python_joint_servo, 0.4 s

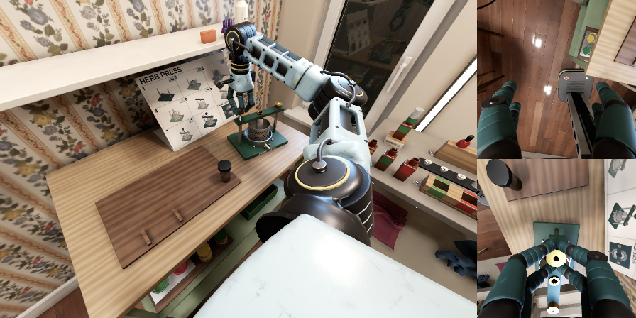R joints 62 83 -46 82 -96 106 -160, 419 -554 189, 0 0 -100, 92 -40 0, 0, tips 19 -7 129, 19 8 130, -19 7 129, -19 -8 130. L joints 113 65 -90 120 -71 103 -33, 387 239 246, 0 0 -100, 0 -100 0, 112, tips 19 66 131, 19 -66 131, -19 -66 131, -19 66 131. Torso joints 649. Base. Head -56 47. Camera 98 -68 549, 38 -57 -73, -83 -56 0
right.servo_j([1.089, 1.453, -0.801, 1.425, -1.676, 1.847, -2.798])
right.gripper.move(0.000)
right.move_thumb(0.019, -0.007, 0.129)
right.move_index(0.019, 0.008, 0.130)
right.move_middle(-0.019, 0.007, 0.129)
right.move_ring(-0.019, -0.008, 0.130)
left.servo_j([1.966, 1.133, -1.576, 2.090, -1.245, 1.791, -0.578])
left.gripper.move(0.112)
left.move_thumb(0.019, 0.066, 0.131)
left.move_index(0.019, -0.066, 0.131)
left.move_middle(-0.019, -0.066, 0.131)
left.move_ring(-0.019, 0.066, 0.131)
torso.move(0.649)
base.move(0.000, 0.000, 0.000)
head.move(-0.975, 0.812)

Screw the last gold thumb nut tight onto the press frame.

right.servo_j([1.079, 1.457, -0.806, 1.428, -1.670, 1.831, -2.798])
right.move_thumb(0.019, -0.002, 0.127)
right.move_index(0.019, -0.003, 0.124)
right.move_middle(-0.019, -0.003, 0.124)
right.move_ring(-0.019, 0.003, 0.124)
